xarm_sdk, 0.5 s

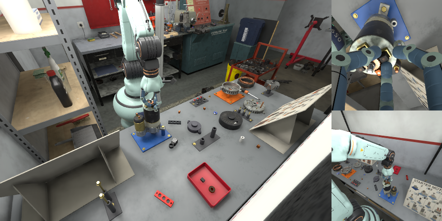R 317 -56 240, -1 0 -100, 53 -85 0, 19, tips 0 -18 146, 15 9 146, -15 9 147. Base. Camera 803 -302 658, -64 41 -65, 55 84 -1
arm.set_servo_cartesian([317.5, -56.2, 239.8, -179.8, 0.3, 31.9])
arm.set_gripper_position(114)
arm.move_thumb(0.0, -17.5, 146.1)
arm.move_index(15.2, 9.3, 146.1)
arm.move_middle(-15.1, 8.5, 146.6)
base.move(0.0, 0.0, 0.0)

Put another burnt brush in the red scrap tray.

arm.set_servo_cartesian([317.5, -56.5, 240.0, -179.9, 0.2, 31.9])
arm.set_gripper_position(45)
arm.move_thumb(0.0, -10.8, 147.1)
arm.move_index(10.4, 6.3, 147.2)
arm.move_middle(-8.0, 4.4, 146.8)
base.move(-0.1, 0.1, 0.0)
